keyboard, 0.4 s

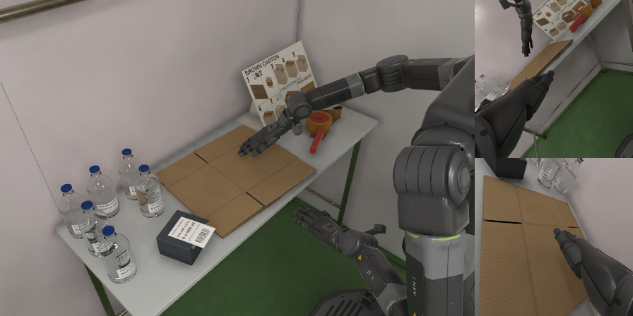R 100 880 1068, 6 100 0, -100 6 0, 30, tips 55 104 74, 27 145 95, 4 153 102, -17 145 97, -39 120 88. L 239 965 765, -13 96 25, 44 28 -85, 29, tips 55 -104 74, 26 -141 100, 5 -154 102, -18 -145 97, -39 -123 86. Base. Camera 1705, -1 64 77, 100 2 0

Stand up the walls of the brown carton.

R> f8 L> little 0 0 -1
